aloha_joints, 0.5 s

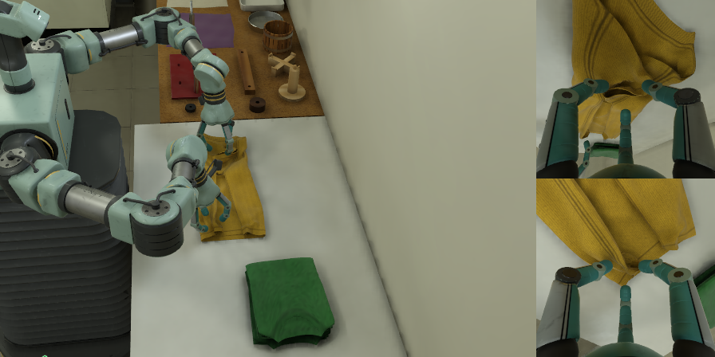R joints 103 42 -107 126 -128 92 -56, 452 -177 848, 23 -2 -97, 39 -91 11, 43, tips 0 -30 147, 26 15 147, -26 15 146. L joints 89 34 -88 105 -121 94 97, 507 93 857, 10 -21 -97, 60 79 -10, 54, tips 0 35 147, 31 -18 146, -30 -18 147. Torso joints 260. Base. Camera 380 -1160 1995, 15 69 -71, 99 -15 6
[1.554, 0.591, -1.532, 1.837, -2.106, 1.639, 1.693, 0.38, 0.000, 0.035, 0.147, 0.031, -0.018, 0.146, -0.030, -0.018, 0.147, 1.791, 0.725, -1.873, 2.191, -2.241, 1.604, -0.973, 0.31, 0.000, -0.030, 0.147, 0.026, 0.015, 0.147, -0.026, 0.015, 0.146, 0.260, 0.000, 0.000, 0.000]

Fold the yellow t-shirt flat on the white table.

[1.493, 0.627, -1.516, 1.877, -2.144, 1.587, 1.771, 0.38, 0.000, 0.035, 0.147, 0.031, -0.018, 0.146, -0.031, -0.018, 0.147, 1.762, 0.710, -1.902, 2.225, -2.315, 1.566, -0.990, 0.30, 0.000, -0.029, 0.147, 0.026, 0.015, 0.147, -0.026, 0.015, 0.146, 0.260, 0.000, 0.000, 0.000]
